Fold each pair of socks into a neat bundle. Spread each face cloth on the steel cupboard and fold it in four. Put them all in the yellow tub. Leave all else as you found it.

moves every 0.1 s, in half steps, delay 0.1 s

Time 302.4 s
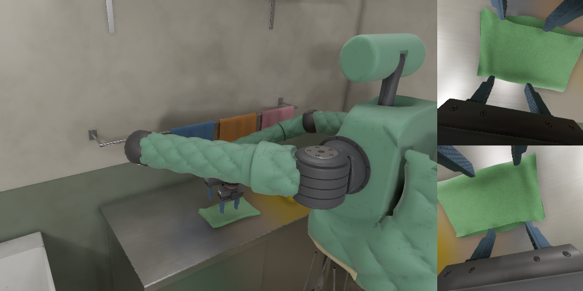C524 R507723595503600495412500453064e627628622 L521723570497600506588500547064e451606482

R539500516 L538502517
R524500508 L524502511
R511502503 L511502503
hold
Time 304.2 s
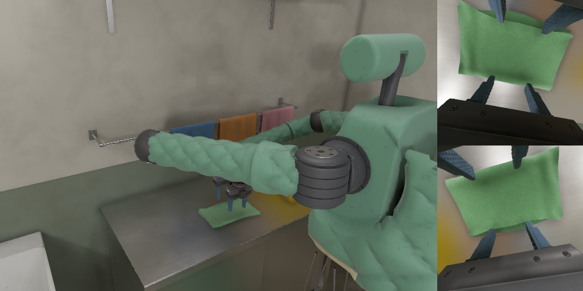C524 R514725598503600494412500453064e633629623 L528726574497600506588500547064e454609487

R496546493500498497500 L495546494
R496544493 L496544496
R498536491500500500500 L497536494e514536512
R499522493 L499522496e512522513
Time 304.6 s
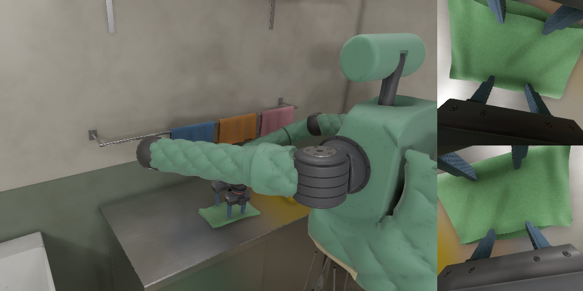C524 R513736597504600494412501452064e629633621 L526736573496600505588501548064e456615488

R500508497 L500510497e511520512
hold
hold
hold
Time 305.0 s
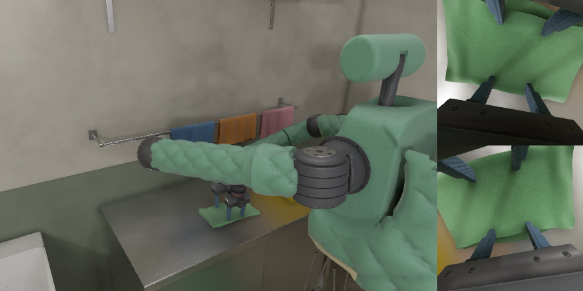C524 R513737597504600494412501452064e629634620 L526737573496600506588501548064e456615488

R500504497
R501508499 L502506496
R501512499 L503512497
R501512499 L501512499
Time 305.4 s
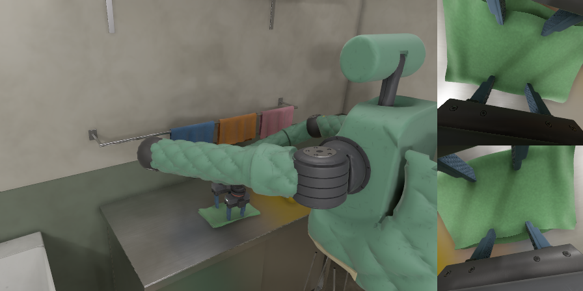C524 R513737597504600494412501452064e629634620 L526737573496600506588501548064e456616488

L500508497
hold
hold
hold
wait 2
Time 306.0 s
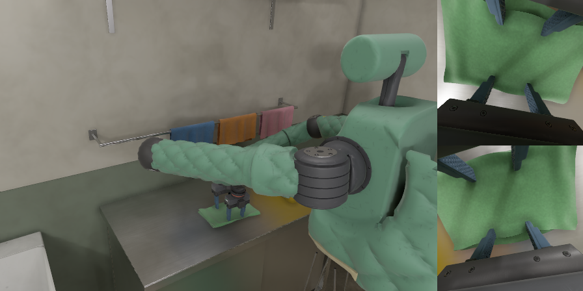C524 R513738597504600494412500452064e629635620 L526738573496600506588501548064e456616489

R500506497501500499494 L502506496500500500494
hold
R501504499500500500500
hold
R503506497500500500494 L502506496500500500494
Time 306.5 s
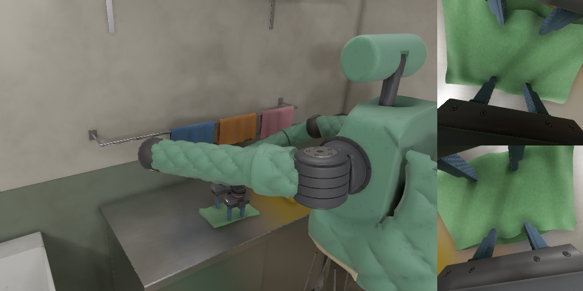C524 R512738597504600494412501452058e629635620 L526738573496600506588501548058e456616489

hold
R502506496501500499494 L502506496500500500494
hold
R500504497500500500494 L502506496499500501494
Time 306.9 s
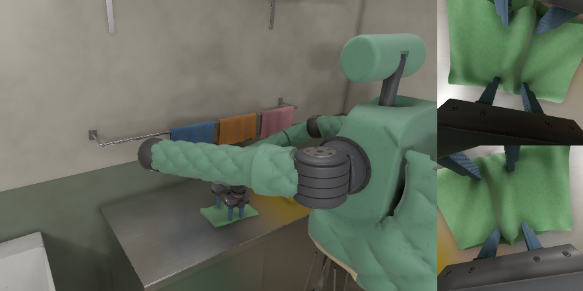C524 R512738597504600494412501452046e629635620 L526738573496600506588500548046e456616488

hold
R503506497500500500494 L502506496500500500494
hold
R503506497501500499494 L502508496500500500494
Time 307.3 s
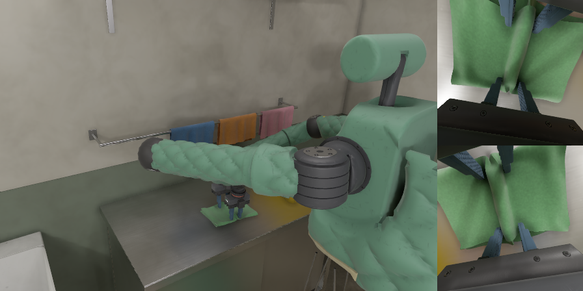C524 R512738597504600494412500452034e629635620 L526738573496600506588501548035e456616489

hold
R500506497500500500494 L502506496500500500494
hold
R501506499500500500494 L502508496499498501493
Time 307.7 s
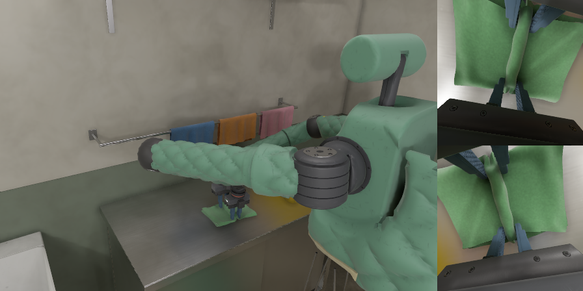C524 R512738597504600494412501452023e629635620 L526738573497600506588500547024e456616488

hold
R501504499500500500491 L502508496500500500491
R501506499501500499491 L502506496500500500491
R500506497501500499495 L500508494500500500493
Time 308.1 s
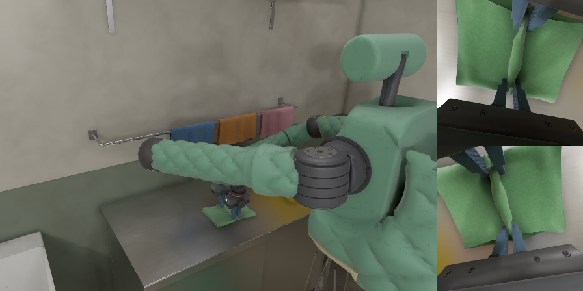C524 R513738597504600494412500452010e629635620 L526738573496600506588501548014e456616489

R500504497500500500495 L502508496500500500493
R501506499500500500495 L503506494500500500494
L503506494499500501494
L500508494499500501494
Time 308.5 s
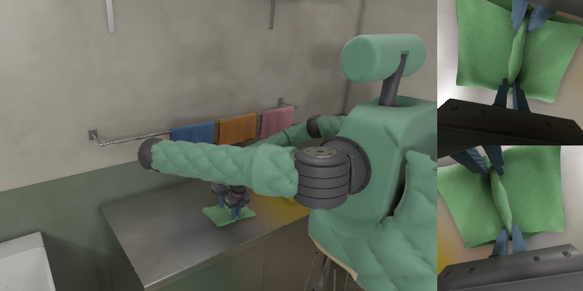C524 R513738597504600494412501452010e629635620 L526737573496600506588501548012e456616489

hold
hold
L503506494
hold
hold
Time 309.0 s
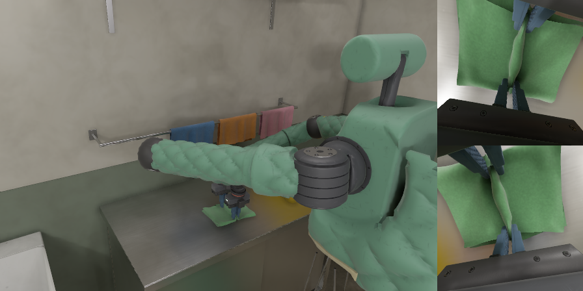C524 R513738597504600494412501452008e629635620 L526737573496600506588501548011e456616489

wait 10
R502502496 L502506493
R502498496 L500502494
R502494496 L502498496
R503490497 L502494496
R502488496 L502494496
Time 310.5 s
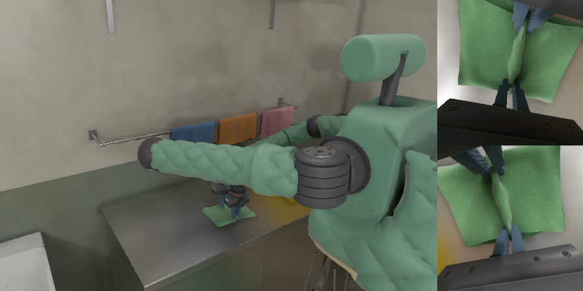C524 R513737597504600494412501452008e629635620 L526736573496600506588501548011e456615488

R500488497 L502494496
R500488497 L502492496
R502492496 L502492496
hold
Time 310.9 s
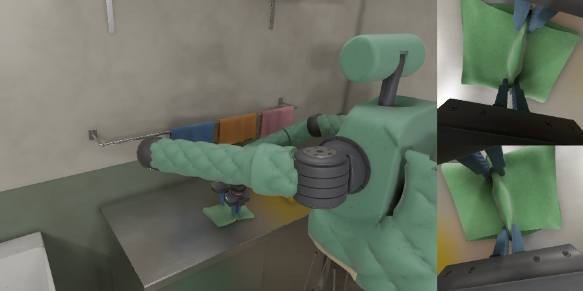C524 R513734597504600494412501452008e630633621 L526734573495600505588501548010e455614488

hold
hold
R500494497 L501494499
R500484497 L501486499
R500470497 L500472497
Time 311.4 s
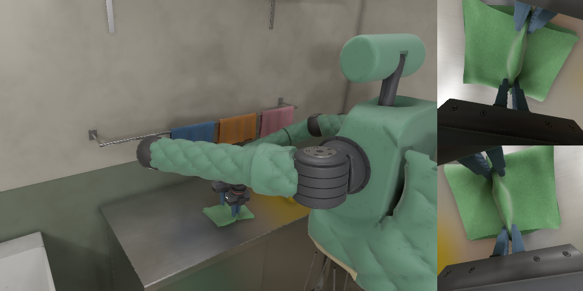C524 R513734597504600494412501452008e630633621 L526734573496600505588501548010e455614488

R499460496 L502460496e501488504
R499452496 L502452496501502499500e500482503
R500448497 L500450497
R500448497 L500450497
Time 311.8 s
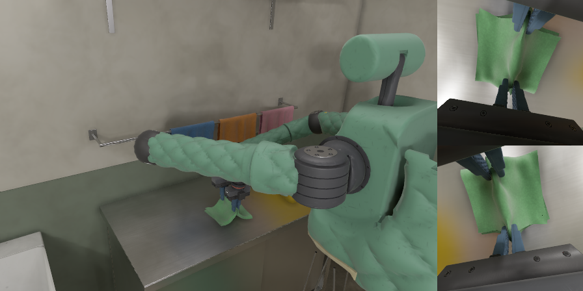C524 R513724596504600494412501452008e631628623 L526724573496600506588501547010e453607486

R500450497e476486498 L501448499499500499500
R499452496 L500452500
R497454497 L499456499
R499466496500502500500 L500468497
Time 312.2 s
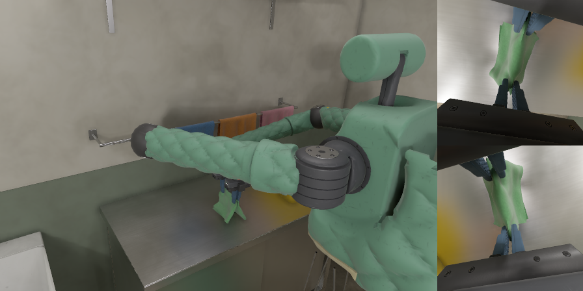C524 R513714596504600494412501452008e632623624 L525714574496600506588501547010e452602485

R500478497 L503478497e504500507
R500490497500500500500
hold
L501502499501500499500
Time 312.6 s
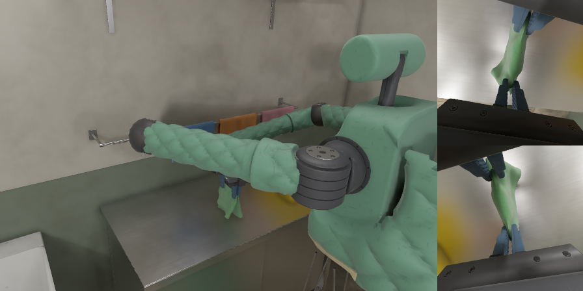C524 R512709596504600494412500453008e633621625 L525709573496600505588501547010e452598484

L500500497
hold
hold
hold
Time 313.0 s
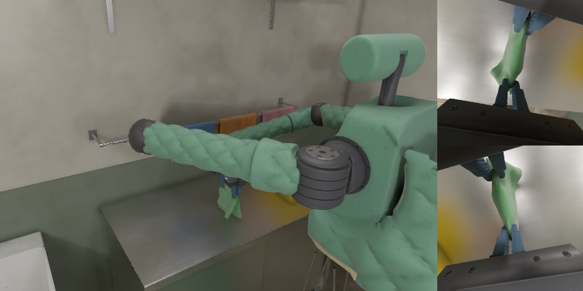C524 R512709596504600494412500453008e633621625 L525709573497600506588500547010e451598484

hold
hold
hold
hold
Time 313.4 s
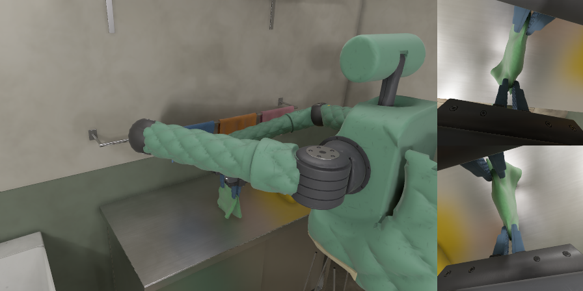C524 R512709596504600494412500453008e633621625 L525709573497600506588500547010e451598484

hold
hold
hold
hold
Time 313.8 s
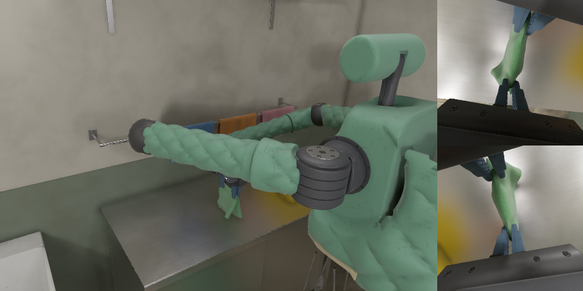C524 R512709596504600494412500453008e633621624 L525709574497600506588500547010e451598484

hold
hold
hold
hold
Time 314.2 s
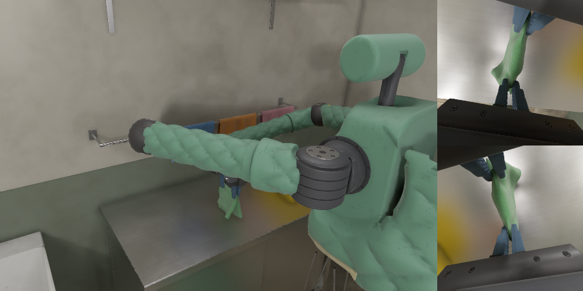C524 R512709596504600494412500453008e633621624 L525709573497600506588500547010e451598484

hold
hold
hold
hold
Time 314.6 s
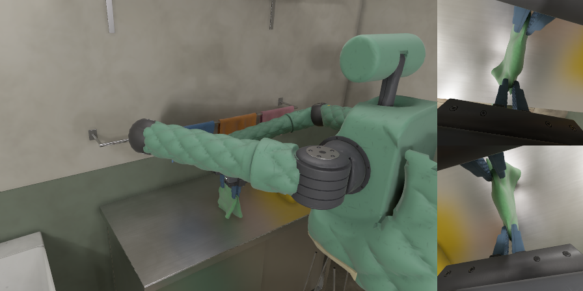C524 R512709596504600494412500453008e633621624 L525709573497600506588500547010e451598484

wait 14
R504504499500500503500 L507504499499500501500
R510506502497500506500 L513508502497500506500
R520512506495500510500 L522512507495500510500
R528516512494500514500 L526516511492500515500
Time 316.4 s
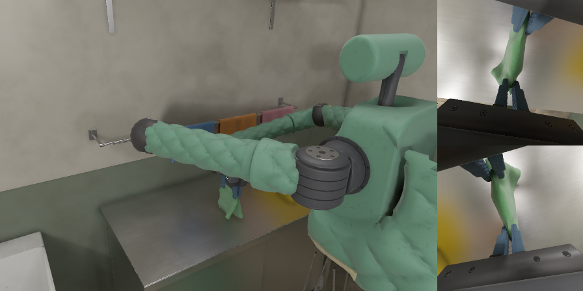C524 R514710597501600493412497452008e635622625 L527710574494600505588503547010e453599486

R532520514492500515500 L533520513492500518500
R532522514491500517500 L533522513491500519500
R531524513491500519500 L531524513489500521500
R526524511489500521500 L529524511489500521500e562520573
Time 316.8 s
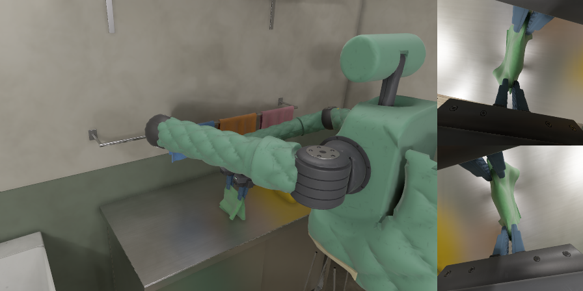C524 R521715601488598486413483453008e651627626 L534715578480598497587519546010e464600502

R525524509489500521500e534536493 L528524510489500521500
R528526510489500521500 L525524509489500521500
R526522511491500519500 L526522511491500519500
R527530508489500518500 L527530508491500519500
